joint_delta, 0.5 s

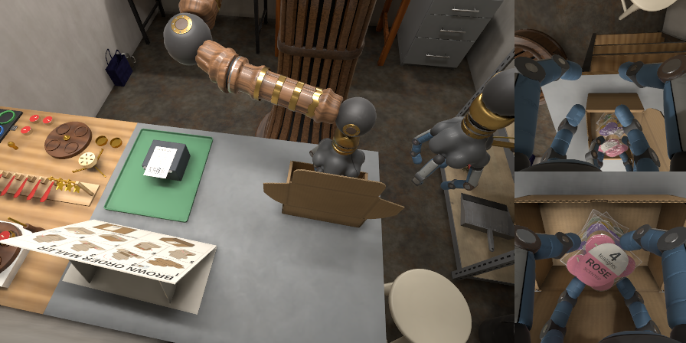R joints 16 74 -97 92 72 -84 35, 637 68 116, 1 -1 -100, 73 68 0, 75, tips 0 -47 179, 47 0 178, 0 48 178, -45 0 178. L joints 59 97 -110 114 89 -69 -84, 610 321 198, 0 0 -100, 73 68 0, 71, tips 0 45 179, 45 0 179, 0 -45 179, -45 -1 179. Torso joints 412. Base. Camera 1058 -45 862, -49 -12 -86, -18 98 -4

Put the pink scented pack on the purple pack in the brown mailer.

R493476477467479530486485t500508498i488500497m499487496r513499496 L500500500500500500500501t500500500i500500500m500499501r501500499 B500500500
